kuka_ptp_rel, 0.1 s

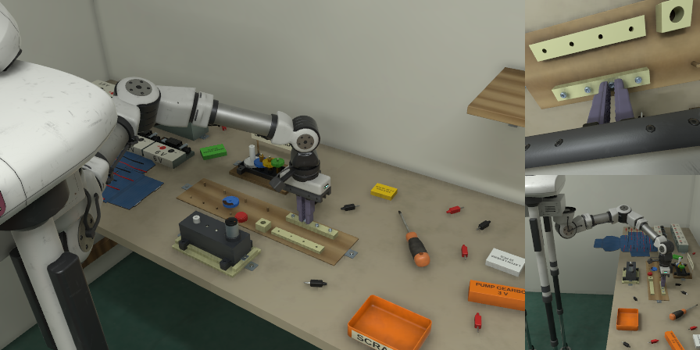R joints -22 99 111 85 78 70 -51, 786 -170 28, -1 -1 -100, 13 99 -1, 8. Torso joints 643. Camera -229 -677 892, 72 44 -55, 49 -87 -6

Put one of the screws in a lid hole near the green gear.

PTP_REL {A1 -0.08, A2 0.25, A3 -0.19, A4 0.11, A5 -0.19, A6 0.20, A7 0.02}
GRIP(0.4)
